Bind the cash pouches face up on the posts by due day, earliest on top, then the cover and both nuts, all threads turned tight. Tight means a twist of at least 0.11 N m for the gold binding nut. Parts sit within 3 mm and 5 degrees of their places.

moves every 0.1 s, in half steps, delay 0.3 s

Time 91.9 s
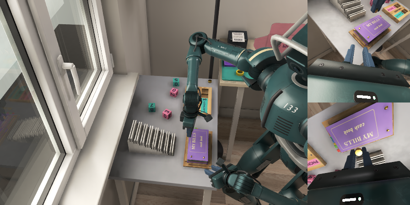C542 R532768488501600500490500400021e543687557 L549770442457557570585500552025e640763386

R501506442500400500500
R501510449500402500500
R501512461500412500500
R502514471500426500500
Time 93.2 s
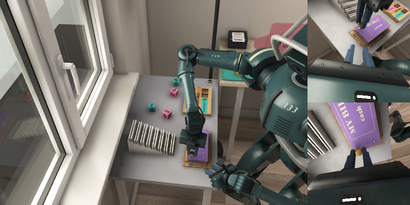C542 R533772465500600501595500470021e531687534 L549770442457557570585500552025e640763386

R499508503
R498512504
R497514506
R498514504
R498514501
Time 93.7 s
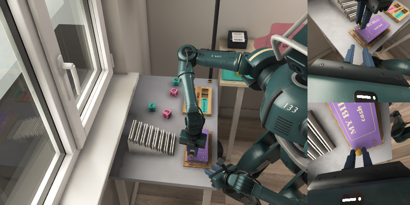C542 R533774466500600501595500470021e531688534 L549770442457557570585500552025e640763386

R500510500
R500506500500504500500
R500504500500528500500
R500504500501560502500
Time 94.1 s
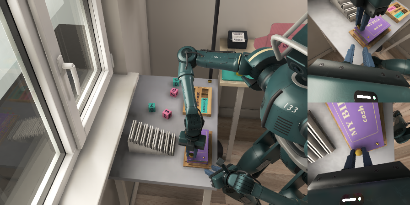C542 R532777466500600501595500470021e531690534 L549770442457557570585500552025e640763386

R500504500500588500500
R500504500498608501500
R500504500498616501500e503512505
R500504500499618498500
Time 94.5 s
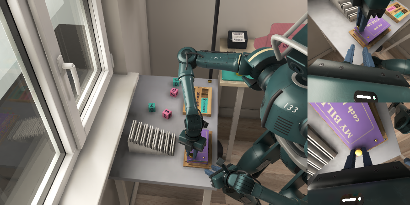C542 R532777466500600501576500435021e531691535 L549770442457557570585500552025e640763386

R500504500499618498500
R500504500497618499500
R500504500497620499500
R500504500499618498500e503510505
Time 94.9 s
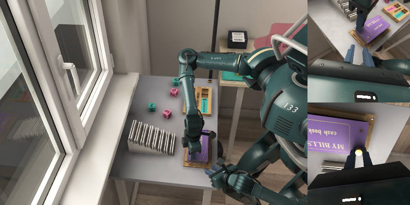C542 R532777466500600501498501400021e532694536 L549770442457557570585500552025e640763386

R500504500500618500500
R500504500498618501500
R500504500497620499500
R500504500499618498500
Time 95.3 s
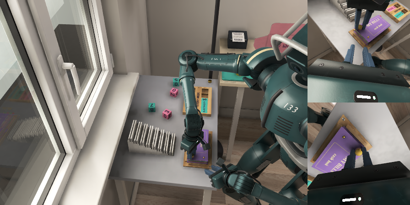C542 R532777466500600500421500439021e533697537 L549770442457557570585500552025e640763386

R500504500500618500500
R500504500500620500500e504514502
R500504500499620498500
R498504501497618499500
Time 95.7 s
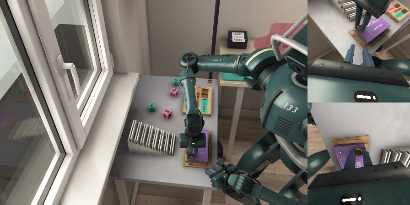C542 R532777466500600500403500523021e534702539 L549770442457557570585500552025e640763386

R498504501498618501500
R498504501500620500500e505516502
R498504501499620498500
R498504501499618498500
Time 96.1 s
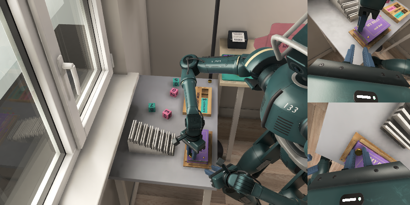C542 R532777466499600500457500590021e535705540 L549770442457557570585500552025e640763386

R498504501500618500500
R498504501500616500500e505516502
R498504501498598501500
R498504501498576501500
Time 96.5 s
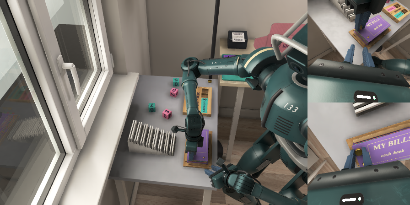C542 R533777466500600500544500590021e537709540 L549770442457557570585500552025e640763386

R498504501500544500500
R498502501500516500500
hold
hold
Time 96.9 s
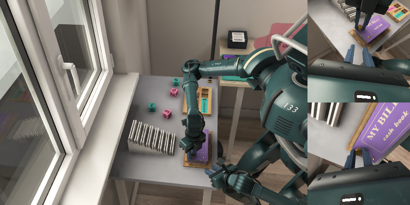C542 R533777466499600501585500553021e538712540 L549770442457557570585500552025e640763386

R498502501500498500510
R498502501500490500500
R498502501500466500500
R500500500500440500500
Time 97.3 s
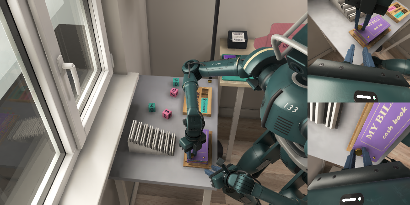C542 R532777466499600501585500552023e538712540 L549770442457557570585500552025e640763386

R502500499500414500500
R502500499500392500500e492478498
R500500500501384502500
R500500500501382502500
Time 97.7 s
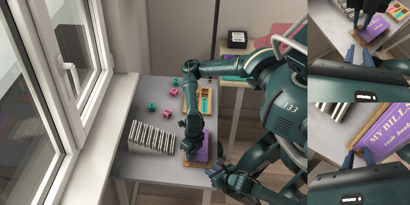C542 R532777466500600500555500583031e537710540 L549770442457557570585500552025e640763386

R500500500500382500500
R500500500500382500500
R500500500501382502500e492478493
R500500500501382502500
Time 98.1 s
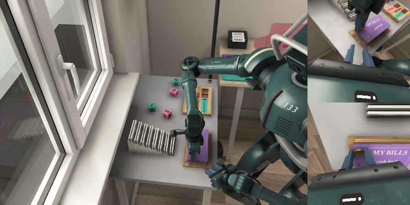C542 R532778466500600499470500595031e536706540 L549770442457557570585500552025e640763386

R500500500500382500500
R500500500502382499500
R499500498501384502500
R501500497500384500500e493480492
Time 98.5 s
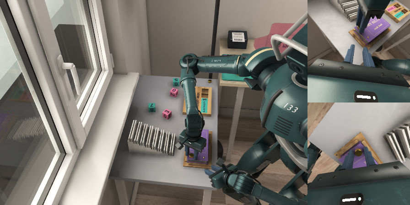C542 R532778466500600499407500536031e534702539 L549770442457557570585500552025e640763386

R503500501500382500500
R500500500501382502500
R500500500501384502500
R500500500500382500500
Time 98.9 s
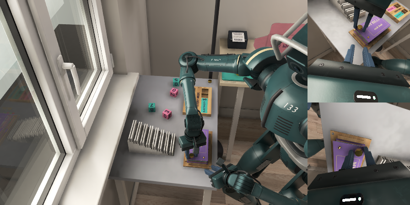C542 R532778466501600499413500450031e533698538 L549770442457557570585500552025e640763386

R501500502502382499500
R498500501503382501500e493480488
R500500500501384502500
R500500500500384500500
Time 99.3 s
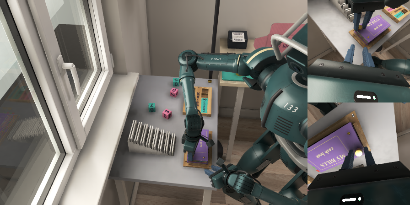C542 R532778466501600500485500401031e532696537 L549770442457557570585500552025e640763386

R500500500500382500500
R500498500500386500480
R500500500501402502500
R500500500501430502500e496484493
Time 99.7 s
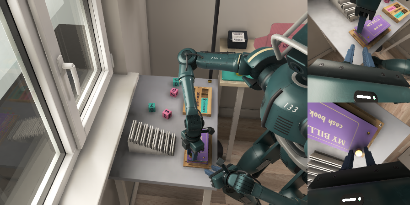C542 R532778466500600500567500426031e531692535 L549770442457557570585500552025e640763386

R500500500500486500500
R500500500500544500500
R500500500500586500500
R500500500499608498500
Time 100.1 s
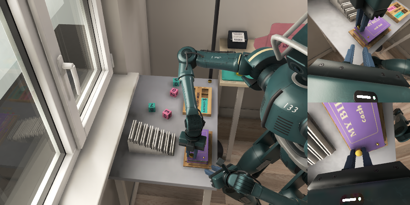C542 R532777466500600500594500465020e531690534 L549770442457557570585500552025e640763386

R500500500499616498500
R500500500499618498500
R500500500500618500500e503512505
R500500500500616500500
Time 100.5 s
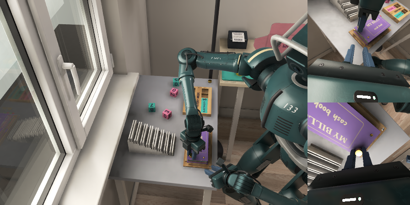C542 R532777466500600501544500410020e532693535 L549770442457557570585500552025e640763386

R500500500497616499500
R498500501497618499500e505512504
R498500501500618500500
R498500501500616500500
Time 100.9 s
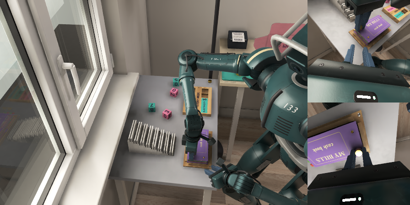C542 R533778466501600500457500410020e533697537 L549770442457557570585500552025e640763386

R498500501498616501500
R498500501498618501500
R498502501500618500500e505516504
R498502501499616498500
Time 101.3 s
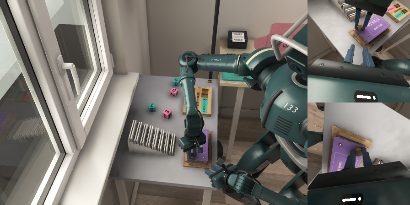C542 R532778466500600500403500476020e534700538 L549770442457557570585500552025e640763386

R498500501499618498500
R500502500500618500500e504512502
R500502500500618500500
R500502500500616500500
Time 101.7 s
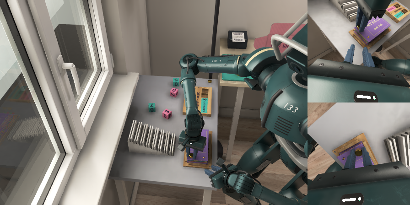C542 R532778466500600499421501561020e535704539 L549770442457557570585500552025e640763386

R500502500499616498500
R500502500497618499500e506516503
R500502500497618499500
R500500500499614498511
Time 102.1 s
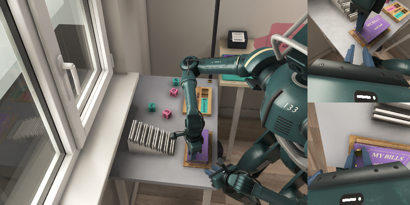C542 R532778466499600500498500600020e536707540 L549770442457557570585500552025e640763386

R500500500500598500500
R500500500500570500500
R500502500500514500500
R499500498500454500500e496490500
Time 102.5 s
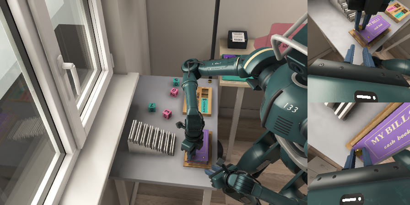C542 R532778466499600501573500569030e538711540 L549770442457557570585500552025e640763386

R501500497500412500500
R502500499500392500500
R500500500500384500500e493478499
R500500500500384500500
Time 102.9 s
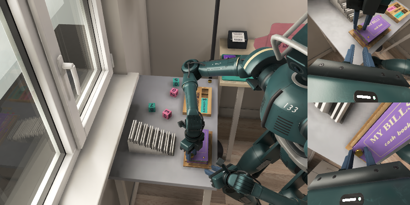C542 R532778466499600501555500583031e537710540 L549770442457557570585500552025e640763386

R500500500501384502500
R500500500501382502500
R500498500500382500500e493478495
R500500500500382500500
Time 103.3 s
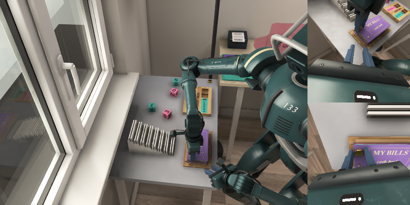C542 R532778466499600500471500596031e536706540 L549770442457557570585500552025e640763386

R500500500500382500500
R500500500501382502500
R500500500501384502500e493480492
R500500500502384499500
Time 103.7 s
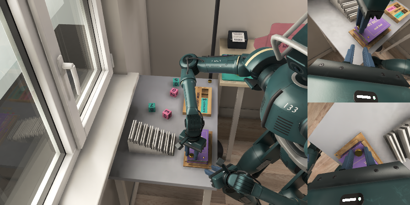C542 R532778466500600499407500536031e534702539 L549770442457557570585500552025e640763386

R500500500502382499500
R500500500500382500500
R500500500500382500500
R500500500501382502500e494480494
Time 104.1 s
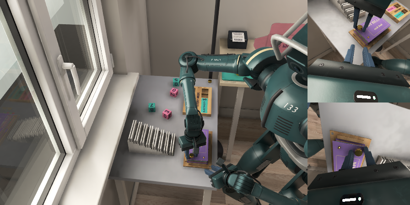C542 R532778466501600500413500450031e533698537 L549770442457557570585500552025e640763386

R500500500501382502500
R500498500500382500500
R500500500500384500500
R500500500501384502500
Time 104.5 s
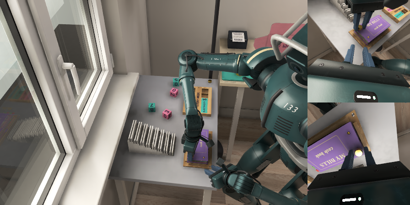C542 R532778466500600500485500401031e532695536 L549770442457557570585500552025e640763386

R500500500503382501500e494480490
R500500500502386499479
R500500500500402500500
R501500502500426500500
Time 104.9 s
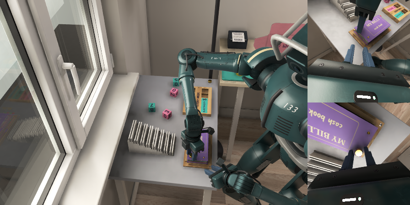C542 R532778466500600501568500426031e531692535 L549770442457557570585500552025e640763386

R500500500501458502500
hold
R500500500500498500500
hold
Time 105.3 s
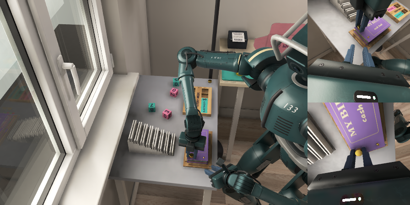C542 R532778466500600500596500474021e531690534 L549770442457557570585500552025e640763386

hold
R501500502500530500500
R501500502500564500500
R500500500500590500500e502510503
R500500500499608498500
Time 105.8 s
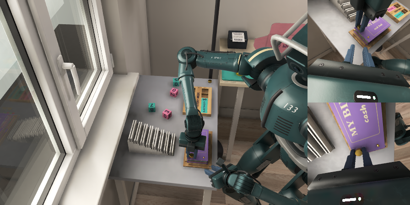C542 R532778466500600500596500472021e531690534 L549770442457557570585500552025e640763386

R500500500499614498500
R500500500499616498500e503512505
R500500500499618498500
R500500500498618501500
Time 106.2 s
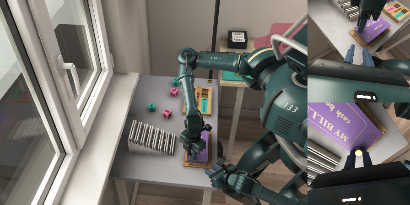C542 R532778466500600501553500415021e532693535 L549770442457557570585500552025e640763386

R500500500498618501500
R500500500497618499500e505512509
R500500500497618499500
R500500500499616498500
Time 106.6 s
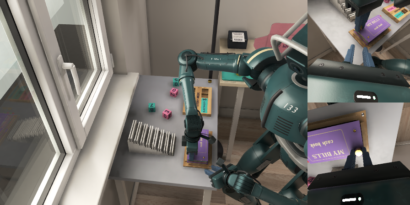C542 R532778466500600500468500405021e532697537 L549770442457557570585500552025e640763386

R500500500500618500500
R500500500500616500500e504512502
R499500498498618501500
R499500498498618501500
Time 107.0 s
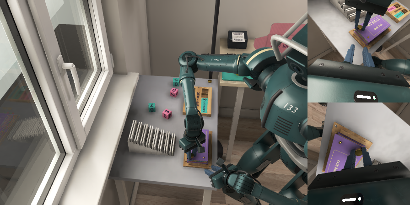C542 R532778466501600500406501466020e534700538 L549770442457557570585500552025e640763386

R499500498498618501500
R498500501499618498500e506514506
R498500501499616498500
R498500501500616500500
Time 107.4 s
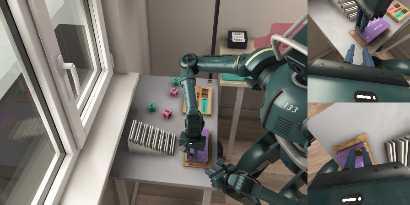C542 R532778466500600500415500552020e535704539 L549770442457557570585500552025e640763386

R498502501500618500500
R498502501498618501500e505514502
R498502501498618501500
R498502501499614498510
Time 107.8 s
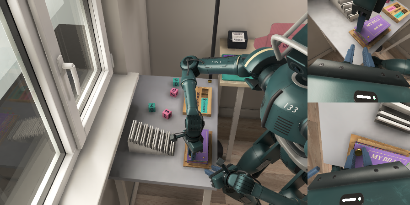C542 R532778466500600500487500599020e536708540 L549770442457557570585500552025e640763386

R498500501499600498500
R500500500500570500500
R503500501500512500500
R502500499500454500500
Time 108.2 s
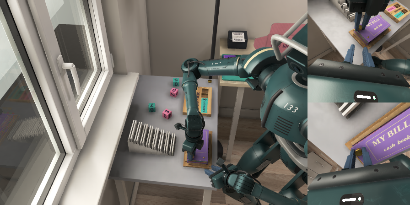C542 R532778466500600500567500574029e538711540 L549770442457557570585500552025e640763386

R500500500500414500500e492480498
R499500498500392500500
R500500500501384502500
R500500500501382502500
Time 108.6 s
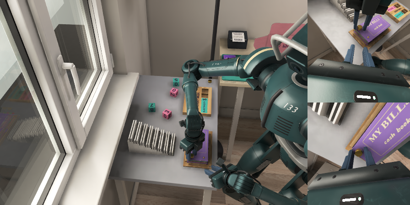C542 R532778466500600500564500577030e537710540 L549770442457557570585500552025e640763386

R500500500500382500500e493478495
R500500500500384500500
R500500500500384500500
R500500500501382502500
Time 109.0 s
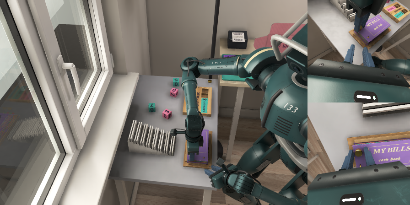C542 R532778466499600500481500598030e535706540 L549770442457557570585500552025e640763386

R502500499501382502500
R500500500500382500500e492478491
R500500500502382499500
R500498500501382502500
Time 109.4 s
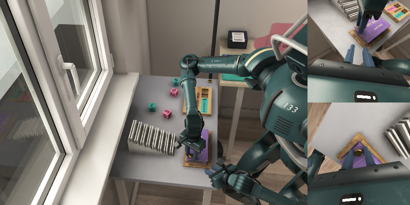C542 R532778466500600499412500547030e534702539 L549770442457557570585500552025e640763386

R500500500500384500500
R500500500500382500500
R500500500501384502500
R500500500501382502500e494482490
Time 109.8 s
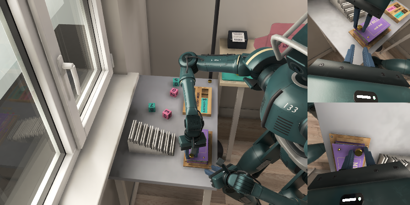C542 R532778466500600500408500460030e533698538 L549770442457557570585500552025e640763386

R500500500500384500500
R500498500502384499500
R500498500501384502500
R500500500500384500500
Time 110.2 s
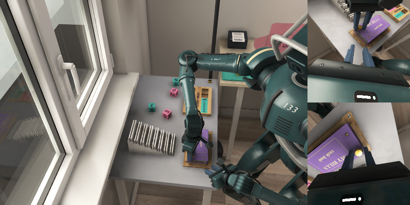C542 R532778466500600500474500403030e532695536 L549770442457557570585500552025e640763386

R501500502502382499500e495480491
R500500500501386502480
R500500500501402502500
R500500500500430500500
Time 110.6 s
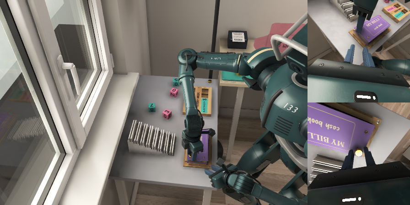C542 R532778466501600500559500419030e531692535 L549770442457557570585500552025e640763386

R500500500500488500500
R500500500500546500500
R500500500500586500500
R500500500499608498500e502508503
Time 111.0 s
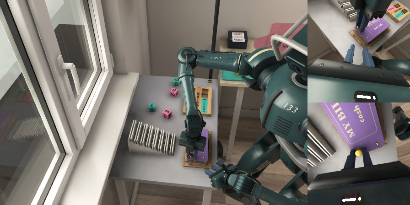C542 R532778466500600500595500468021e531690534 L549770442457557570585500552025e640763386

R500500500499616498500
R500500500500618500500
R498500501500618500500
R498500501497618499500
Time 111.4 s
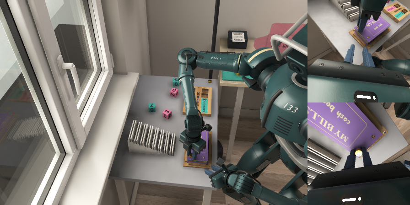C542 R532778466501600501553500415021e531692535 L549770442457557570585500552025e640763386

R498500501498616501500
R498500501500618500500e503508505
R498500501499618498500
R498500501500618500500
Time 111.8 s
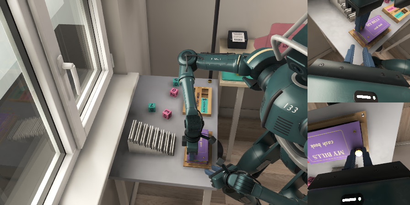C542 R532778466501600500468500405021e532697537 L549770442457557570585500552025e640763386

R498500501500616500500
R498500501498618501500
R498500501498618501500e505514504
R498500501500618500500
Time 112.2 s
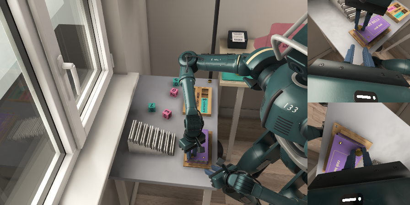C542 R532778466501600500406501466021e533700538 L549770442457557570585500552025e640763386

R498500501500618500500
R500500500500618500500
R500500500499618498500e505514502
R500500500499618498500
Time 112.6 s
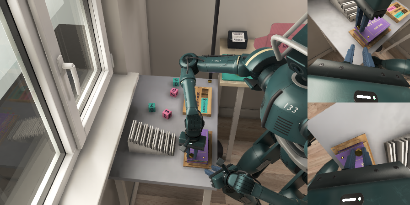C542 R532778466500600499415500552021e535703539 L549770442457557570585500552025e640763386

R500500500500618500500
R500500500498618501500
R500500500497618499500e506516503
R500500500497614499500
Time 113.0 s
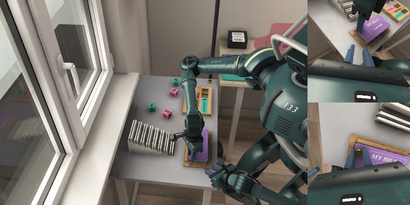C542 R532778466500600500487500599021e536707539 L549770442457557570585500552025e640763386

R500500500499596498500
R500500500500576500500
R500500500500542500500
hold
